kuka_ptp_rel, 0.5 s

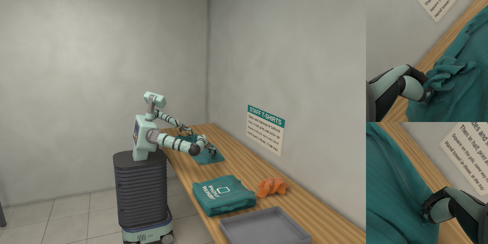R joints 73 63 -66 110 65 -81 95, 580 -189 25, 4 0 -100, 100 0 4, 0, tips 14 39 101, 18 50 105, 4 47 103. L joints 59 81 -57 128 47 -73 100, 536 256 54, 26 0 -97, -97 1 -26, 0, tips 15 -38 102, 19 -50 105, 4 -48 104. Torso joints 164. Base. Camera -223 -1945 960, 28 91 -31, 95 -30 -1

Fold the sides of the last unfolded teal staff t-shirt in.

R: PTP_REL {A1 1.89, A2 1.10, A3 1.42, A4 -1.86, A5 2.14, A6 0.83, A7 -3.18}
